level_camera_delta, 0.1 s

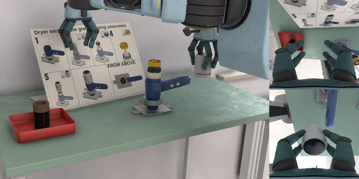R 246 306 1227, 0 100 0, -47 0 88, 42, tips 19 -29 130, 19 29 131, -19 30 131, -19 -29 131. L -173 241 1175, 0 100 0, 83 0 56, 51, tips 19 34 131, 19 -33 131, -19 -33 131, -19 33 131. Base. Camera 477, 1 32 95, 100 -3 0

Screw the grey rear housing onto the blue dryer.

R448457491500502500486t500511497i500481495m500481495r500517495 L500500500500500500499t500500500i500500500m500500500r500500500 B500500500
